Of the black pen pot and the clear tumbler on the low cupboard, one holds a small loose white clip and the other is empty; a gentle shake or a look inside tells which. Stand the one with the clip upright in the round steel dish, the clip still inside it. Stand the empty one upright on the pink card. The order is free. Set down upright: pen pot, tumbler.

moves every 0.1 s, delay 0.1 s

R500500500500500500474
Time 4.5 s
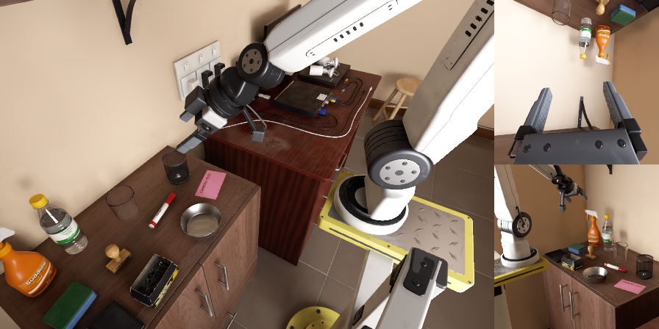C542 R467573353427568508507519402068

R499503503502499499500
R496508507505498498500
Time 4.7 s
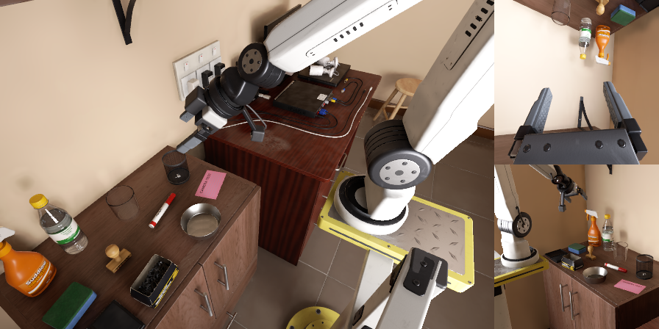C542 R467573353427568508508519402058

R492515514510496496500
R489523521515493493500
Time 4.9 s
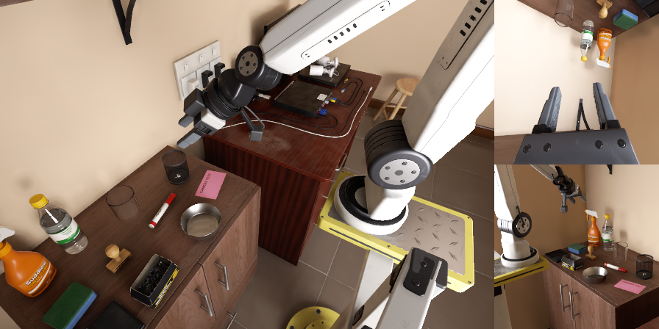C542 R465576356429570511511526404042

R486530528522487490500
R484534532527480487500
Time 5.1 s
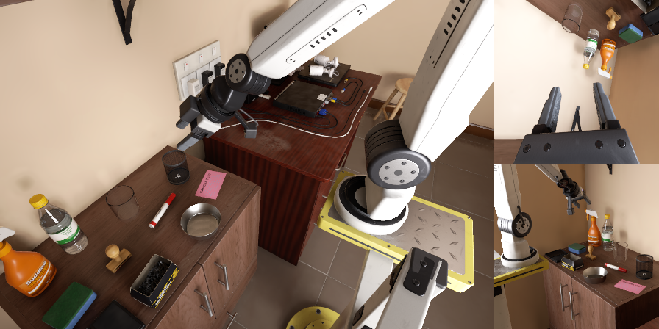C542 R462582362433573516522540411042

R484536533529475485500
R484535531528471484500
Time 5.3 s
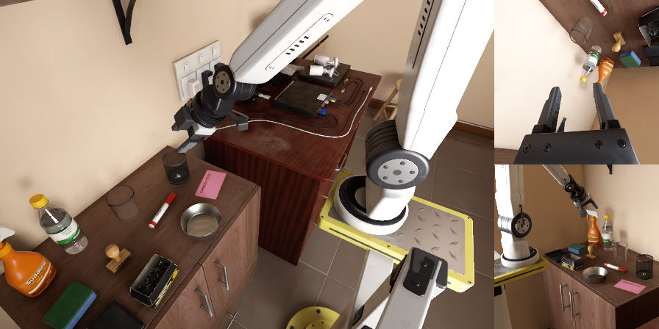C542 R459588367437575519537551422042

R485533530527469484500
R486531528525469485500
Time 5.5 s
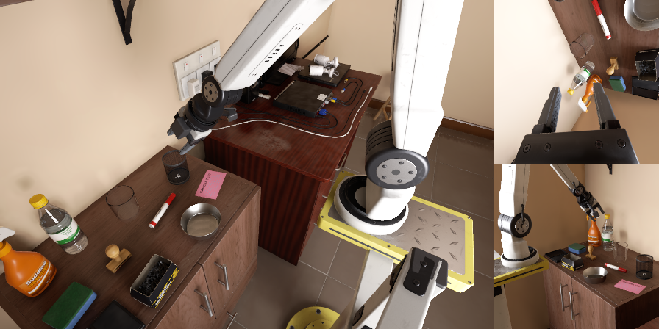C542 R456595374442578521559559444042

R486530526523469486500
R486530526522468485500
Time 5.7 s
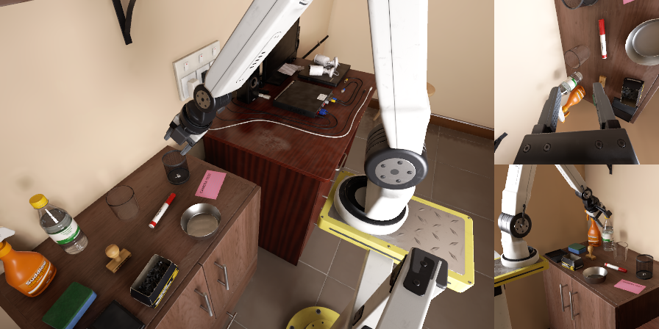C542 R453602380445581523575559471042

R487528524520469486500
R490522520515475489500
